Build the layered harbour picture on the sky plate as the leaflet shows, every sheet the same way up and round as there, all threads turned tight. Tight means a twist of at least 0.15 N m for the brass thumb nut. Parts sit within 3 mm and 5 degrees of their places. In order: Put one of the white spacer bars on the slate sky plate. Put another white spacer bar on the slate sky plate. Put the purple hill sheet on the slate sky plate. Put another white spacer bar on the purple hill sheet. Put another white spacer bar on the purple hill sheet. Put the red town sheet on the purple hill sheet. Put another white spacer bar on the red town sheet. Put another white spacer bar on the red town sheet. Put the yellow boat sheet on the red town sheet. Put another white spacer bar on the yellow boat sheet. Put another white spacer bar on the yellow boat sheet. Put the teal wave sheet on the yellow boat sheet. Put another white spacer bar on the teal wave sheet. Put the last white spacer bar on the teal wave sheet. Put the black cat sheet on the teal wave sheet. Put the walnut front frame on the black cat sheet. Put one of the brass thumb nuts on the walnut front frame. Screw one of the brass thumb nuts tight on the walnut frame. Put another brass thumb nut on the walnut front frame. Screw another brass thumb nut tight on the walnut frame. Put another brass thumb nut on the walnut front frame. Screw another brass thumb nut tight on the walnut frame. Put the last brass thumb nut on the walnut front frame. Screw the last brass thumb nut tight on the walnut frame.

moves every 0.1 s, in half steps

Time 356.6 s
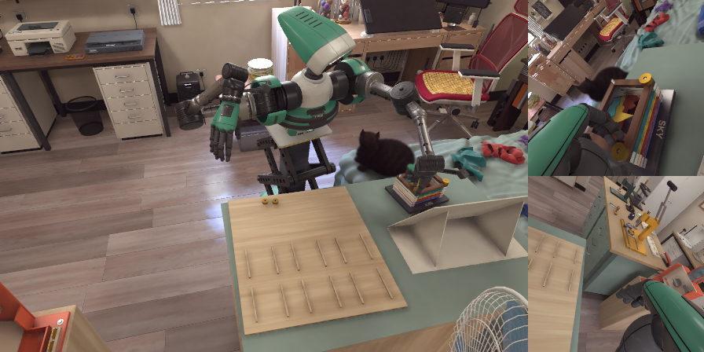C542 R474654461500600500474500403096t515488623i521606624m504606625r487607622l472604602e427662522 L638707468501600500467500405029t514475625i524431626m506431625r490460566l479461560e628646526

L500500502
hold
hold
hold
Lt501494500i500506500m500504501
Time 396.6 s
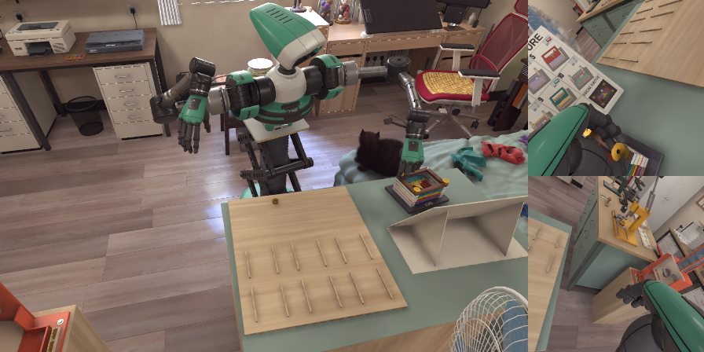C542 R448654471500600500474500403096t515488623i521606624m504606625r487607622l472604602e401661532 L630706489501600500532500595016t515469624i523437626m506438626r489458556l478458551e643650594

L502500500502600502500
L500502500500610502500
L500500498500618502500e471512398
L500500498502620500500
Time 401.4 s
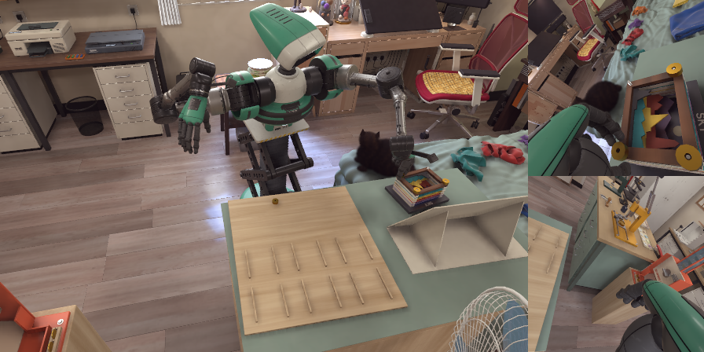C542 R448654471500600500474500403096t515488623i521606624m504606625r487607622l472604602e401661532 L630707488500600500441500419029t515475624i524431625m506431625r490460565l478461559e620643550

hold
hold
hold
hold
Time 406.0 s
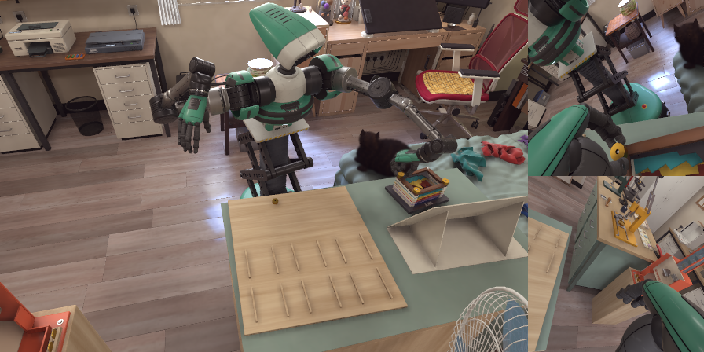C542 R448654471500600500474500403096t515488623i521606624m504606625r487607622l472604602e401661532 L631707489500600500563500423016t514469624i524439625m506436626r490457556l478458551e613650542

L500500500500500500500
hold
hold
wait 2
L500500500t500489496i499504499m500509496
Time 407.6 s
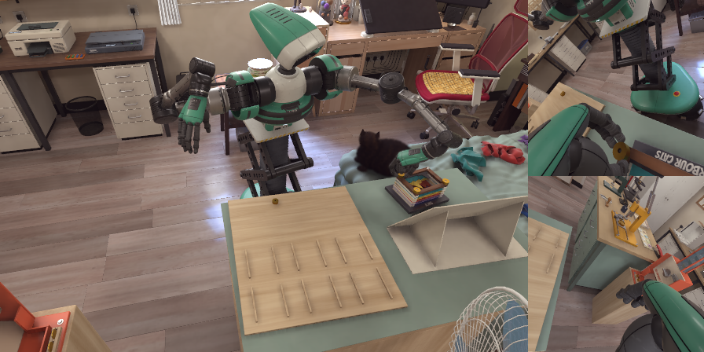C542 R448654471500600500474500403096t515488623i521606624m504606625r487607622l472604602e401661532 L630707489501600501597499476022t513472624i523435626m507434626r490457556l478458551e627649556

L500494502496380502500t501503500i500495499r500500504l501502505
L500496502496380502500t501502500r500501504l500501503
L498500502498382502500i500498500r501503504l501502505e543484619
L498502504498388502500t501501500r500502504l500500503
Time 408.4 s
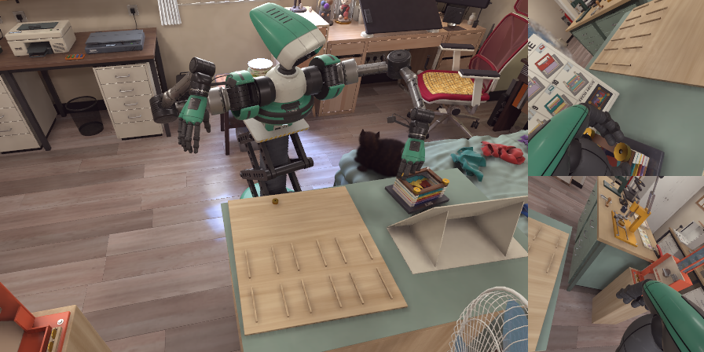C542 R448654471500600500474500403096t515488623i521606624m504606625r487607622l472604602e401661532 L630706489500600500534500594029t515475624i523431625m507430625r490459564l478460558e641641594

L500502500498424500500e495478512
L498502500500424500500l501500501e500500500
L500500500500420500500e505522490
L502500500500412500500l501501501e504526474
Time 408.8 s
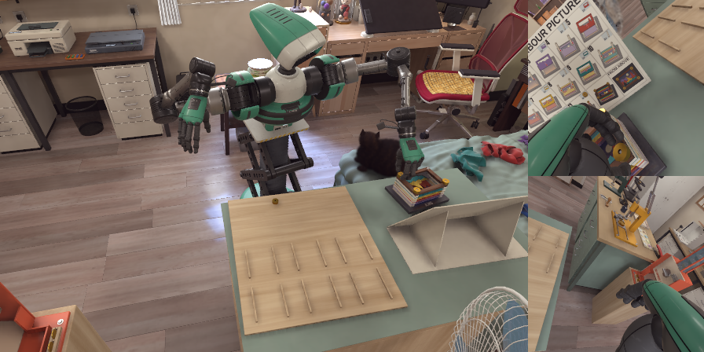C542 R448654471500600500474500403096t515488623i521606624m504606625r487607622l472604602e401661532 L629706489500600500481500598029t515475624i523431625m507430625r490460566l478460559e641641595

L502502500500396498500
L500502500500386498500
L498498498500380498500e465470400
L498500498502380500500
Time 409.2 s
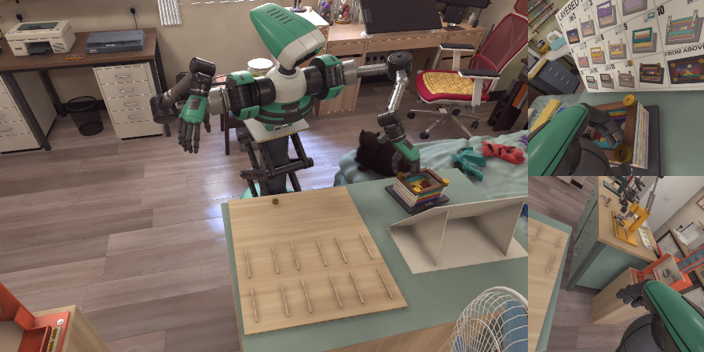C542 R448654471500600500474500403096t515488623i521606624m504606625r487607622l472604602e401661532 L630706489499600499413500550029t515475624i523431625m507430625r490460566l479461560e638639581

L498498500502380500500
L498504502502380500500e443494398
L500504500502380500500
L498502500502382500500e444518414
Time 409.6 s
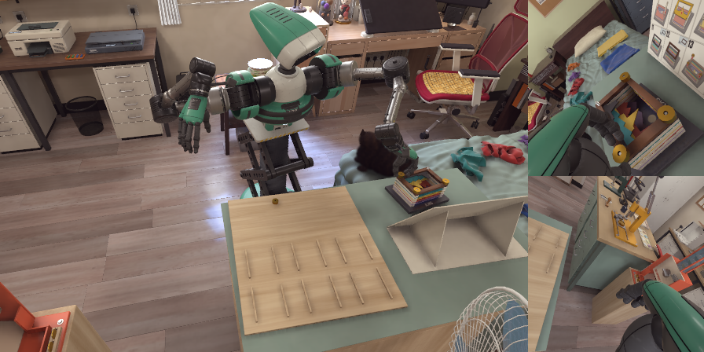C542 R448654471500600500474500403096t515488623i521606624m504606625r487607622l472604602e401661533 L630706488500600498406500467029t515475624i523431625m507430625r490460566l479461560e628638561

L496506502502388502500
L498504500502414502500e460522449
L500502500502454502500
hold
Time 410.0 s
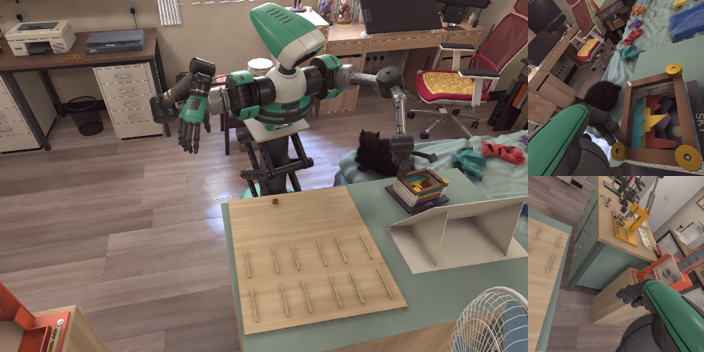C542 R448654471500600500474500403096t515488623i521606624m504606625r487607622l472604602e401661532 L630707488500600500441500419029t515475624i523431625m507430625r490460566l479461560e620642550

hold
hold
Lt500496500i500504500m500504500
Lt500491500i500509500m500510500
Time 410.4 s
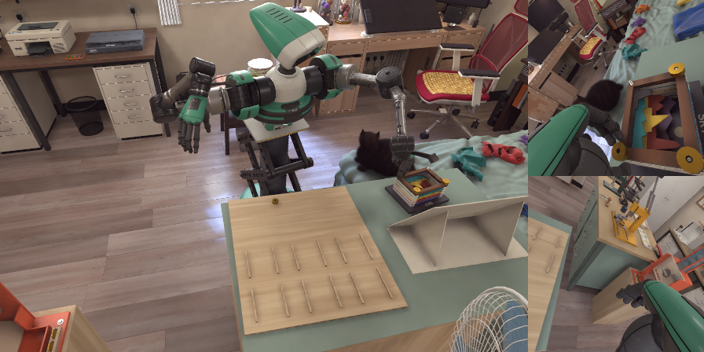C542 R448654471500600500474500403096t515488623i521606624m504606625r487607622l472604602e401661532 L630707489500600500442500419029t515475624i523431625m507431625r490460566l479461560e620642550

Lt500497500i500501500m500501500l500500499
L498498502500506500500t501494499i500501500m499502499r500500498l500500498
L498500500500536500500t501491497i499502499m499503498r500500497l501500497
L500500502500570500500r500500497e527474536
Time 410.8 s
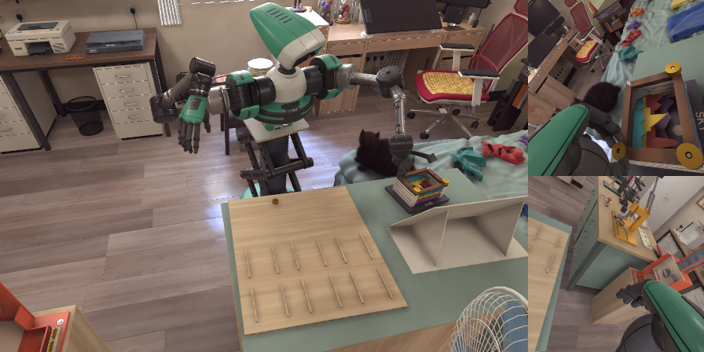C542 R448654471500600500474500403096t515488623i521606624m504606625r487607622l472604602e401661533 L630707489500600500434500425018t516469624i523435625m506435625r490460564l479461558e621642551

L502498504500596500500t500491497i499505498m500506498r500500497l501499497
L502498504500610498500i500505499r500500497e543468569
L502500504502614498500r500500497l500500498
L502500504502610500500t499490498i500503500m500504499r500500497l500500498
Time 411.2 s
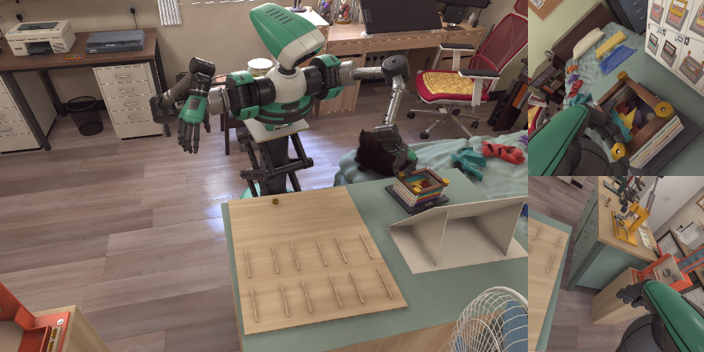C542 R447654471500600500474500403096t515488623i521606624m504606625r487607622l472604602e401661532 L629707489500600500400500490017t516469623i523438625m506436624r490460561l479460555e629636565

L502500504500604500500l500500498e544500585
L502500502500598500500t498490497r500499497l500499498
L502502502500596500500l500499498e540532583
L504502502500594500500
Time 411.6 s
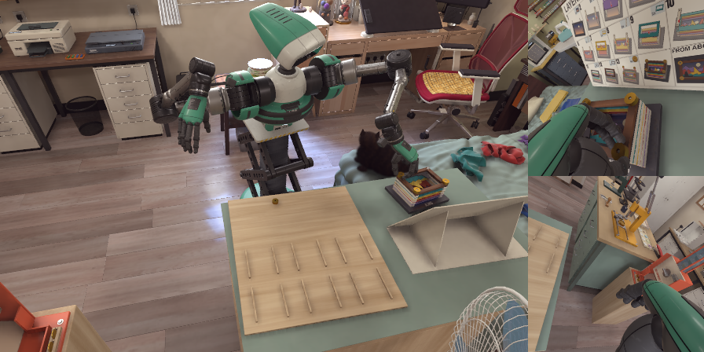C542 R447654471500600500474500403096t515488623i521606624m504606625r487607622l472604602e401661532 L629707489500600500419500558017t516468624i523437625m506436625r490459558l479460552e638638582

L504502502500594502500r500499498l500499499
L504502502500594502500
L504502502500592500500
L504500502500588500500t498491497r499498499l500499499e506518528
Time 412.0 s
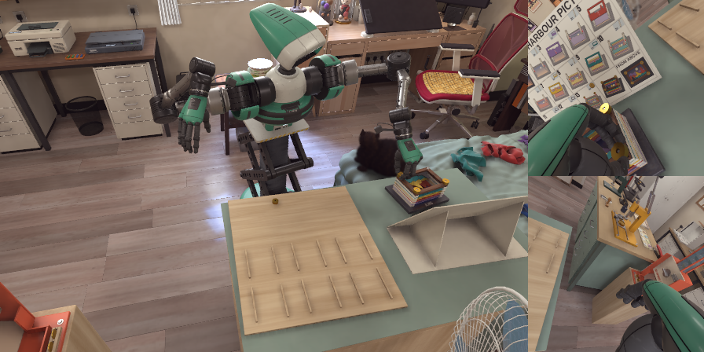C542 R448654471500600500474500403096t515488623i521606624m504606625r487607622l472604602e401661532 L629707489501600501473500596016t516468623i523437625m506436625r490458556l478459551e642645594

L504502500500586502500
L504500500500586502500
L504500500500588502500e505550480
L504500498500594502500
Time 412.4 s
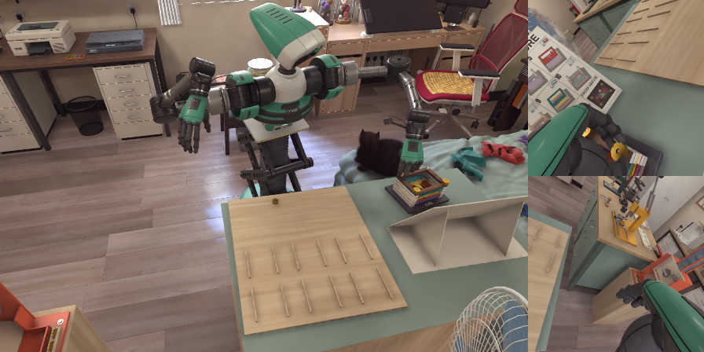C542 R448654471500600500474500403096t515488623i521606624m504606625r487607622l472604602e401661532 L630707490502600501534499594017t516468623i523437625m506436625r490457555l478458551e643650594

L504500498500602504500t498490497i499504498m500506498
L502500498500610502500
L502500498500618502500
L500500498502620502500
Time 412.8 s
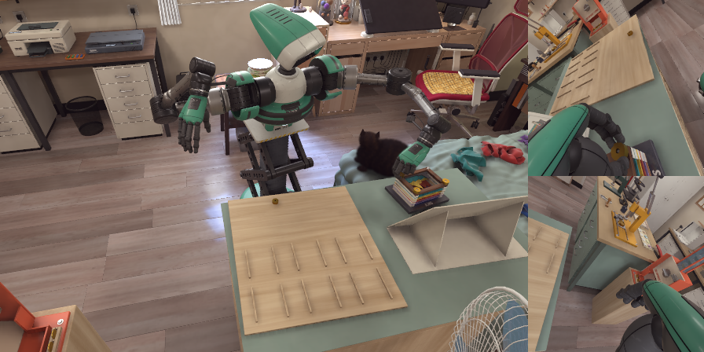C542 R448654471500600500474500403096t515488623i521606624m504606625r487607622l472604602e401661532 L630707490501600500590499544017t516468623i523437625m506436625r490457556l478458550e641656578

L500500496502622502500e436504370
L500500496502622500500
L500498498502614500500
L498500498504588500500t497491498i500505499e424490415
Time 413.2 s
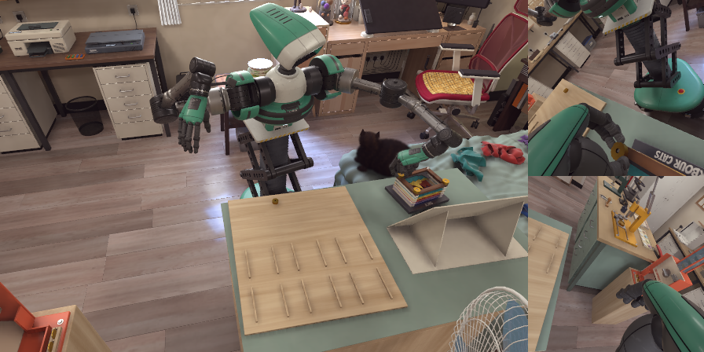C542 R448654471500600500474500403096t515488623i521606624m504606625r487607622l472604602e401661532 L631707489500600499592499461016t516468623i523437625m506436625r490457556l478458550e627657554

L496500498504564500500e438474440
L496500500502552500500e447464456
L498500500502548500500e447468462
L500498498500532498500
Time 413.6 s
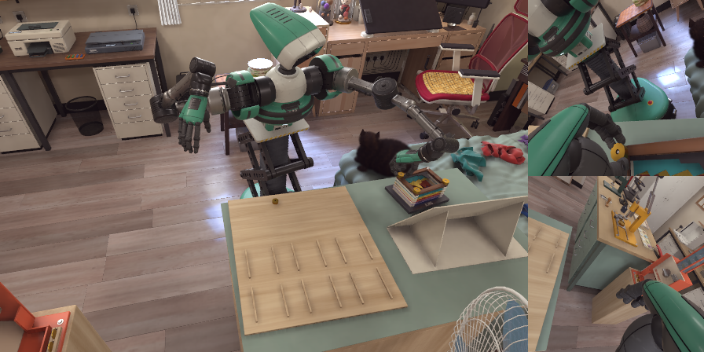C542 R448654471500600500474500403096t515488623i521606624m504606625r487607622l472604602e401661532 L630707489500600500568500427016t515469624i524438624m506437625r490457556l478458550e615651544

L500498498500514498500
hold
hold
L498500498t498493498i499502500m500504499
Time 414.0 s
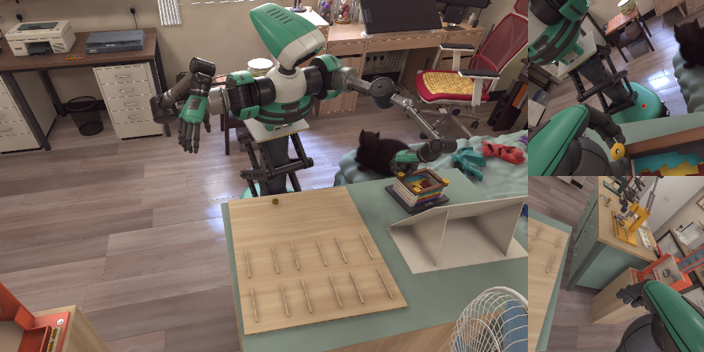C542 R448654471500600500474500403096t515488623i521606624m504606625r487607622l472604602e401661532 L630707489500600500564500423016t514468624i524438625m506436625r490457556l478458550e614650543

L496498496500494500500t499497499i500501500m500502499e494498494
L496496498500466502500t500501500i500500499m500500499e515498511
L498494500500432502500t500501500i500499500m500499500e549498541
L500494502500404500500t500502500i500499500m500498500e582498574
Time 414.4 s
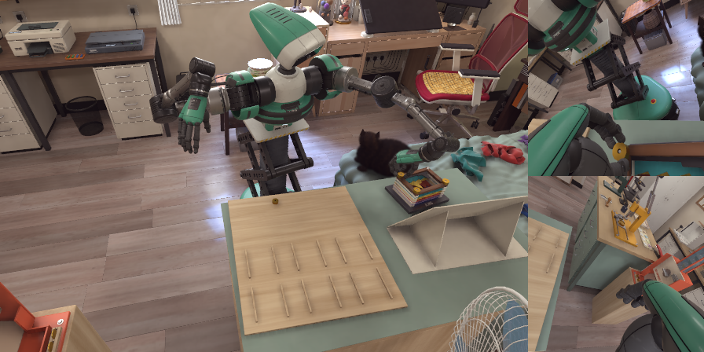C542 R448654471500600500474500403096t515488623i521606624m504606625r487607622l472604602e401661532 L630707489500600500580500440020t514470624i524436625m506435625r490457556l478458550e618650546

L502494502500388500500t500502500i500498500m500497500e594496604
L500496502498382500500t500503500i500497500m500497500e593502622
L500496502498380500500
L500494502496380500500t500502500r500501502l500501501
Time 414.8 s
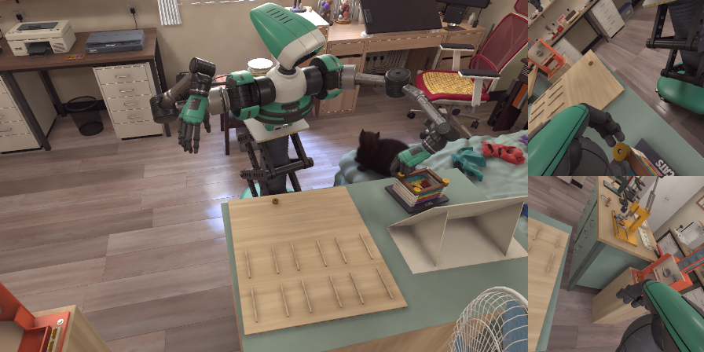C542 R448654471500600500474500403096t515488623i521606624m504606625r487607622l472604602e401661532 L630706489502600501598498518026t514473624i524433625m506432625r490457556l478458550e636649569

L500496502496380502500t501502500i500499500r500502506l501502505e545486621
L498500504496388502500i500499500m500499500r500502504l500502504
Re500502500 L498502502498396502500r500503504l501502506e514474583
L498500500498404500500i500499500r500502504
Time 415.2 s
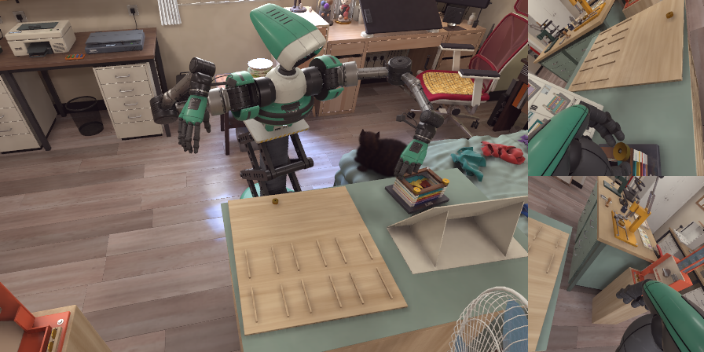C542 R448654471500600500474500403096t515488623i521606624m504606625r487607622l472604602e401662532 L630706489500600501555499583028t515475624i524432625m506431625r490459561l478460555e642646590

L498498502498414500500l501501504
L498502502498422500500
L500502500498422498500r500500502e499490512
L500502500500420498500e502508498
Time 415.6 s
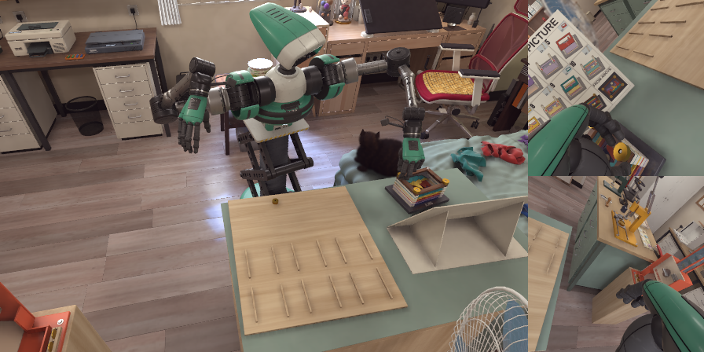C542 R448654471500600500474500403096t515488623i521606624m504606625r487607622l472604602e401661532 L630706489500600500500500600029t515475624i524431625m506431625r490461564l479461559e641641595

L500500500500418500500r500499501e505524488
L500500500500408500500r500499501e502522466
L500500500500392498500
L500500498500382498500
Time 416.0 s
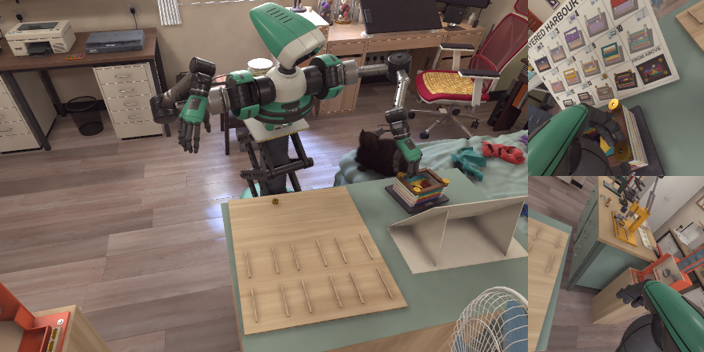C542 R448654471500600500474500403096t515488623i521606624m504606625r487607622l472604602e401661532 L630706490499600500438499578029t515475624i524431625m506431625r490460566l479461559e641644589

L500500498500380498500e464476396
L500500498502380498500
L500500500502380498500e446482396
L498500500502380500500
